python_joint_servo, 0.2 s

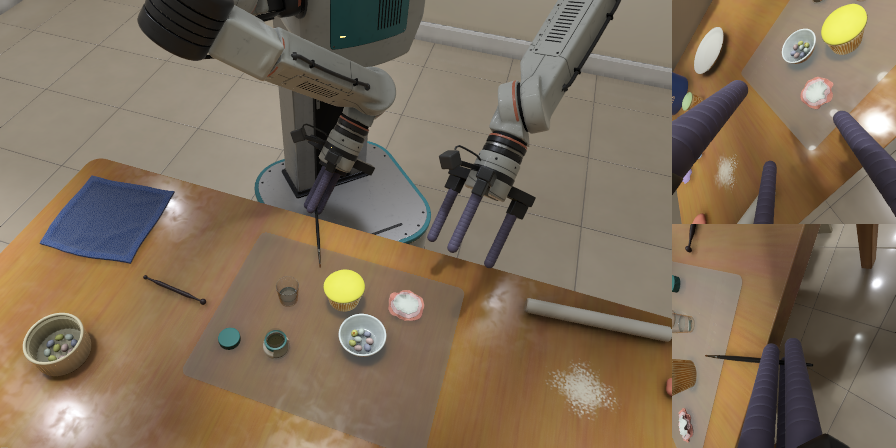R joints 121 33 42 140 36 114 138, 420 -266 0, 28 -62 -74, -95 -31 -10, 10. L joints 119 17 53 94 101 16 -18, 698 -129 119, 42 -64 -64, -90 -20 -38, 101. Torso joints 572. Camera 1114 -543 815, -59 28 -76, 42 91 1
right.servo_j([2.103, 0.570, 0.741, 2.446, 0.628, 1.997, 2.417])
right.gripper.move(0.010)
left.servo_j([2.075, 0.301, 0.928, 1.646, 1.762, 0.284, -0.319])
left.gripper.move(0.101)
torso.move(0.572)

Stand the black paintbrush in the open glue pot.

right.servo_j([2.147, 0.580, 0.741, 2.454, 0.659, 1.994, 2.349])
right.gripper.move(0.008)
left.servo_j([2.076, 0.301, 0.927, 1.647, 1.762, 0.283, -0.317])
